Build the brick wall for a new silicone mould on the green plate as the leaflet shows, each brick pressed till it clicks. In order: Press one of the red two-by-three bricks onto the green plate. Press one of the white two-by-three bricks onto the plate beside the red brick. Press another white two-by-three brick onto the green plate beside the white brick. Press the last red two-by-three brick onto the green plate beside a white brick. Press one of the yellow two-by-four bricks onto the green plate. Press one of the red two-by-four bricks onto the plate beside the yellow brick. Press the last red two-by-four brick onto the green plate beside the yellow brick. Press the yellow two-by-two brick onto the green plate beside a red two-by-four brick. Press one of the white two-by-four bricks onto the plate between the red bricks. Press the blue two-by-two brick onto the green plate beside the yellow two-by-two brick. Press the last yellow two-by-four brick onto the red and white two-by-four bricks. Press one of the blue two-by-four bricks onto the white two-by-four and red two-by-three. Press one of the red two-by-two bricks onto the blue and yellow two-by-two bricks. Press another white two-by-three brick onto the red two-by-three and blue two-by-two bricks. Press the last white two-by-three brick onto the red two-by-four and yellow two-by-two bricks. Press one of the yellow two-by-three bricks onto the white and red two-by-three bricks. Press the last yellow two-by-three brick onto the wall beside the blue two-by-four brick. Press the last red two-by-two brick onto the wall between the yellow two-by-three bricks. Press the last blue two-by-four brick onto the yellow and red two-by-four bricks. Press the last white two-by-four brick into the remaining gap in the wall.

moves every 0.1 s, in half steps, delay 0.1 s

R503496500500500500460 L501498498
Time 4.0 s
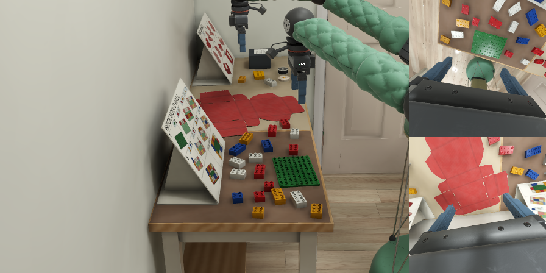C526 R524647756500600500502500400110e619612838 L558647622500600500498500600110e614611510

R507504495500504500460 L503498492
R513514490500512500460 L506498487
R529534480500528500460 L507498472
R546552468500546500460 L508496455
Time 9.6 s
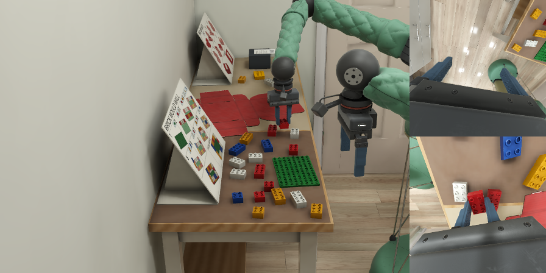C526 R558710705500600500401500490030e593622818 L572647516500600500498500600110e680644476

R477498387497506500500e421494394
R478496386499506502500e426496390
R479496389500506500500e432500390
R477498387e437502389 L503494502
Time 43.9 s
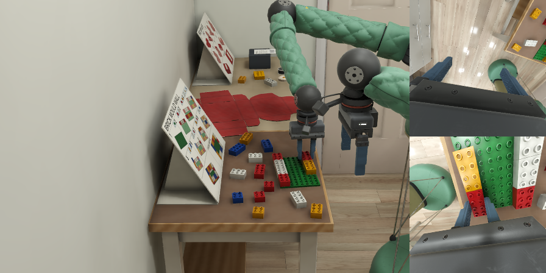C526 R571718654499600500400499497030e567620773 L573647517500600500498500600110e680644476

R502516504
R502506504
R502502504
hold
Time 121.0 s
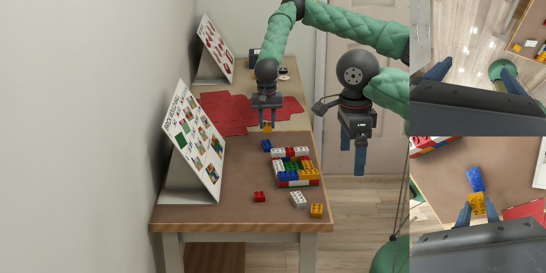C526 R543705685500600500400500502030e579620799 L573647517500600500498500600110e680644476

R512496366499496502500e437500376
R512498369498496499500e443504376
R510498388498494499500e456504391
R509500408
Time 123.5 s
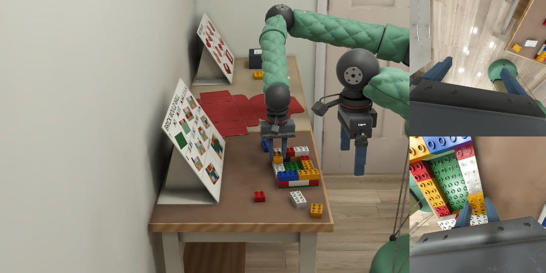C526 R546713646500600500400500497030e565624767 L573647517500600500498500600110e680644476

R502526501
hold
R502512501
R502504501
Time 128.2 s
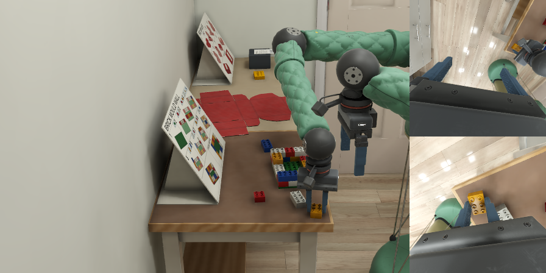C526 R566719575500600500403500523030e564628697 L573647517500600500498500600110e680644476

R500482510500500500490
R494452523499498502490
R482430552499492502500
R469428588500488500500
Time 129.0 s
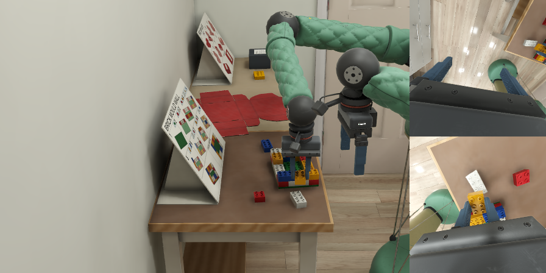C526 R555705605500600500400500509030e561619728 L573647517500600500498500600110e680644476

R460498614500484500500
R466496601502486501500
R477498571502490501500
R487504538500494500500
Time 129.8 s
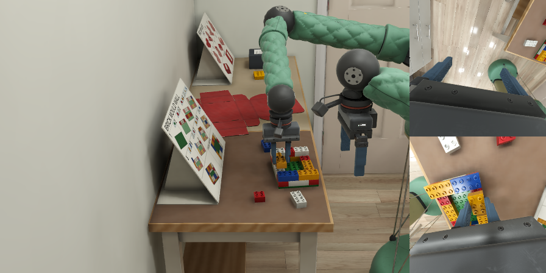C526 R546706627500600500400500497030e562621750 L573647517500600500498500600110e680644476

hold
hold
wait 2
R503498500
hold
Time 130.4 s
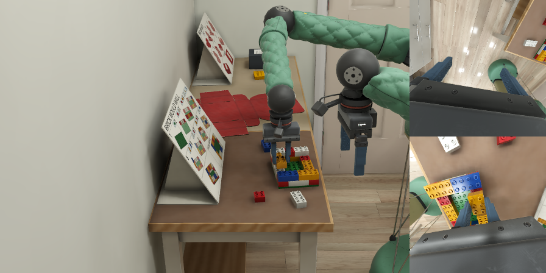C526 R547706627500600500400500497030e562621750 L573647517500600500499500600110e680644476

hold
hold
R502508501
R500520500
R501522498
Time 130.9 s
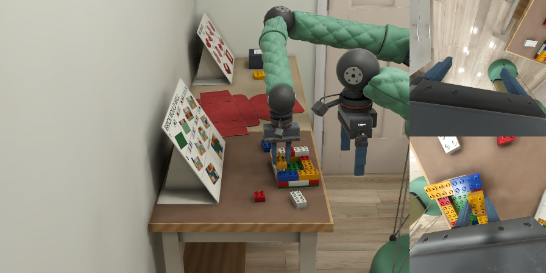C526 R547708627500600500400500497030e562622749 L573647517500600500498500600110e680644476

R501516498
R501512498
R502512501
R502518501500498500500
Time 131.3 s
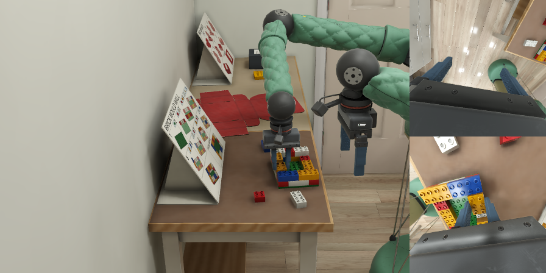C526 R546712626500600500400500497030e561624748 L573647517500600500498500600110e680644476

R502524501
R502526501
hold
R502512504
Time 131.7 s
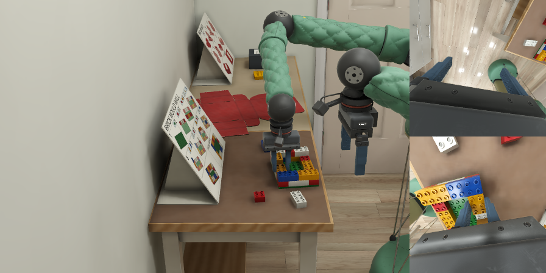C526 R546713626500600500400500497030e561625748 L573647517500600500499500600110e680644476

R502504504
R502500504e499500489
Re499498489
R503500502
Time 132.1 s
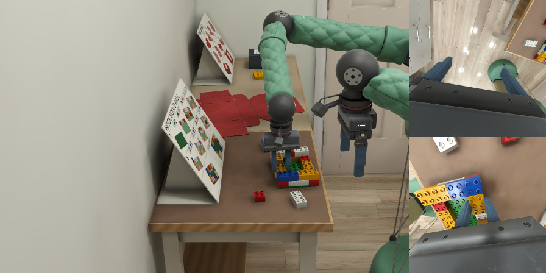C526 R546713626500600500400500496030e561624748 L572647517500600500498500600110e680644476

hold
R503500502500500500513
hold
hold
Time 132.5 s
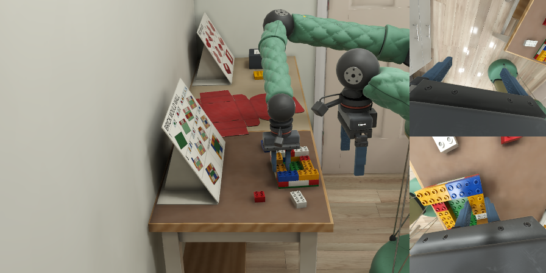C526 R546713626500600500400500496033e561624748 L573647517500600500498500600110e680644476

hold
R502494501
R500470500
R495448493
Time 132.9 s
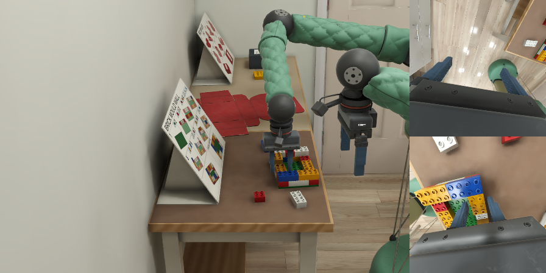C526 R546711626500600500400500496043e561623748 L573647517500600500498500600110e680644476

R479450468
R460472441
R443490417
R433498404
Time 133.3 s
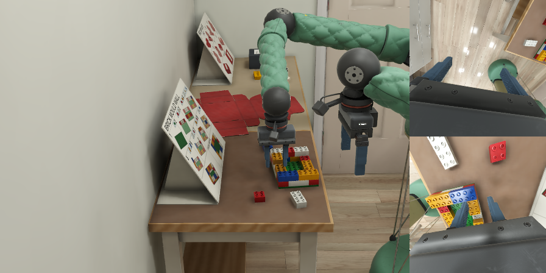C526 R538705615500600500400500496043e560622737 L573647517500600500498500600110e680644476

R439512413
R451528430
R468548454
R485556478
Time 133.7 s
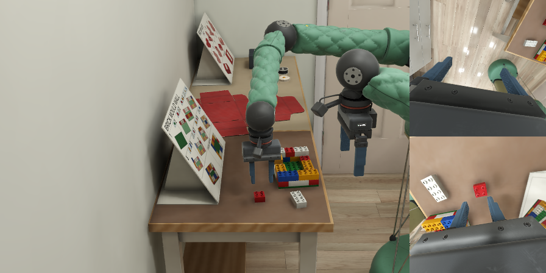C526 R527711599501600500400501497043e559630720 L573647517500600500499500600110e680644476

R495550493
R500534500
R502518501
hold
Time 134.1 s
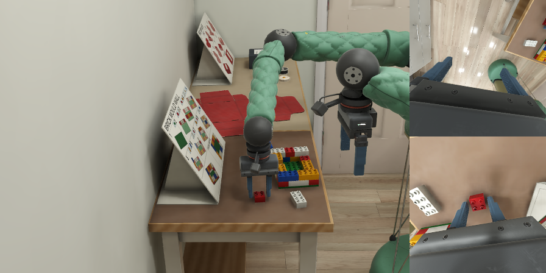C526 R527719598500600500400500496043e559635718 L573647517500600500499500600110e680644476

hold
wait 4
R502496504
hold
hold
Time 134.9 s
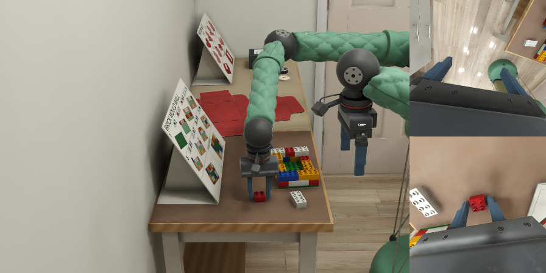C526 R527719598500600500400500496043e559635718 L573647517500600500498500600110e680644476

hold
R502498501500500500460
R502498501500500500460
R502496501500500500460
R502496501500500500490
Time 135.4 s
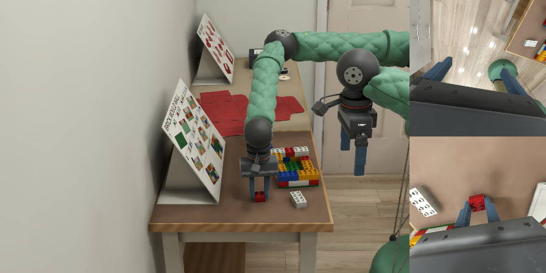C526 R527719598500600500400500496030e559635718 L573647517500600500498500600110e680644476

R505480509500500500490
R513452523502500501490e504472508
R526430551504500501500
R547424586510500500500
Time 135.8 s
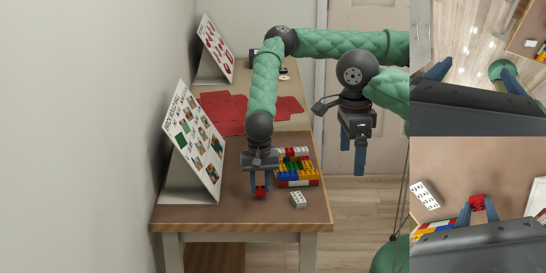C526 R529712603499600501400499496030e560628723 L572647517500600500499500600110e680644476

R558442610513500500500
R562468621513502500500
R560492614512502497500
R551500597512500497500
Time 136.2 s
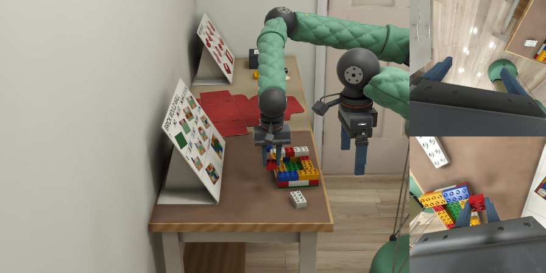C526 R541704626499600509400499497030e562618742 L573647517500600500498500600110e680644476

R538502571e507486539
R523506541506500499500e503494515
R512506520e497508500
hold
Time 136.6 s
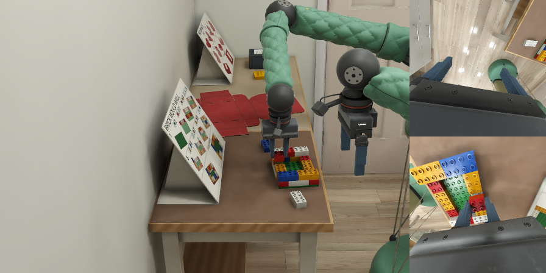C526 R546705636500599514400500497030e563615749 L573647517500600500498500600110e680644476

hold
hold
hold
R502506501
R502516501
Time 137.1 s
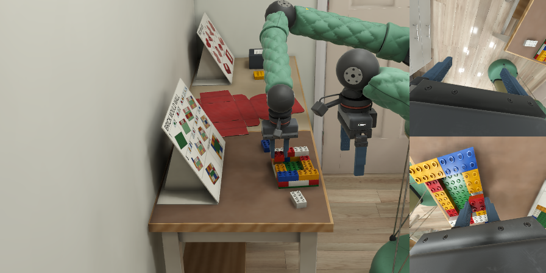C526 R546706636500599514400500497030e563616750 L573647517500600500499500600110e680644476

R502514501
R501506498497500500500
R502504501484500500500
R502506504472500500500
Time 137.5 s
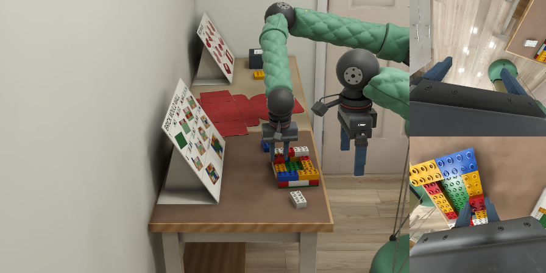C526 R546708636500599512400500497030e563619752 L573647517500600500499500600110e680644476

R501502506477500500500
hold
hold
hold
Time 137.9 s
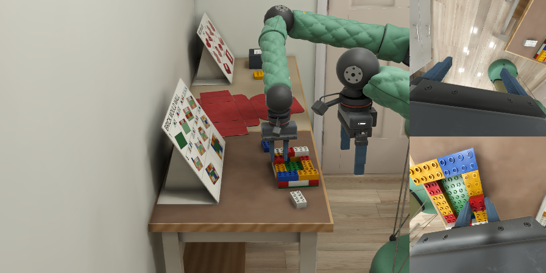C526 R546709637500600500400500497030e563622758 L573647517500600500498500600110e680644476

hold
hold
hold
R502504501
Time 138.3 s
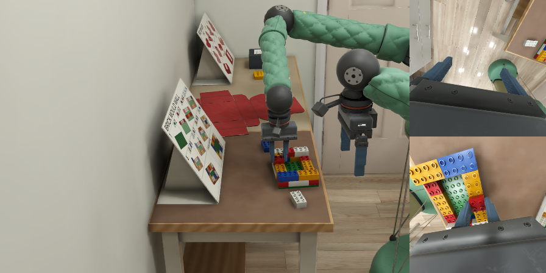C526 R546709636500600500400500497030e563622758 L573647517500600500498500600110e680644476

R503510500
R503512500
R502510501
R503514502
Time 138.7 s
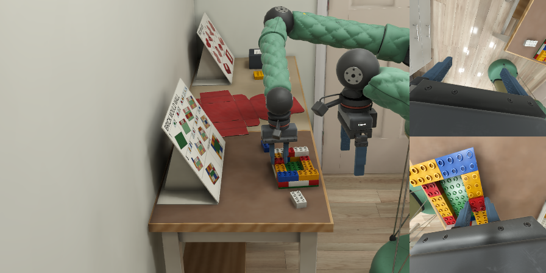C526 R546712636500600500400500497030e563623757 L573647517500600500499500600110e680644476

R503518502
R503518502
hold
R503506502
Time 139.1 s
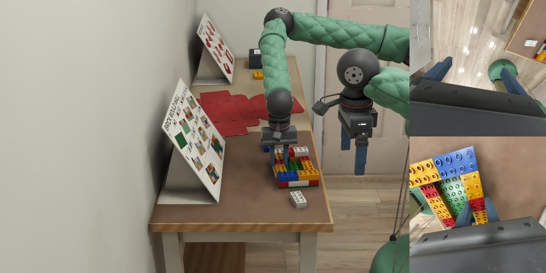C526 R546713636499600500400499497030e562624757 L573647517500600500498500600110e680644476

R503500502
hold
hold
hold
hold
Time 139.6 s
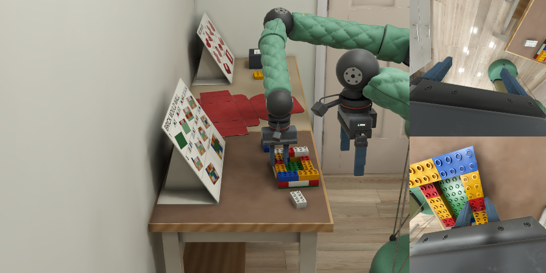C526 R546713636500600500400500497030e562624757 L573647517500600500498500600110e680644476

R503500502500500500513
hold
hold
hold
R502492504
